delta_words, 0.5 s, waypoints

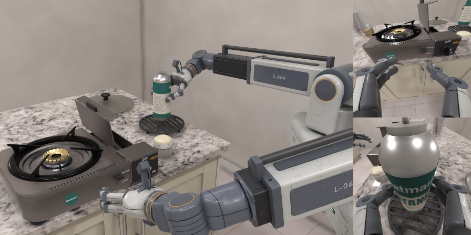R -47 410 1141, -64 43 -64, -70 1 71, 57, tips 0 -37 145, 12 36 146, -12 38 146. L -112 447 597, -56 36 75, 82 13 55, 59, tips 0 39 146, 12 -38 146, -12 -38 147. Camera 1457, 1 40 92, 100 -2 0

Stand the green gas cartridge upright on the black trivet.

R left 2 down 15 close 15t500537487i500469491m500469492 L right 0 open 1t500500500i500500500m500500500
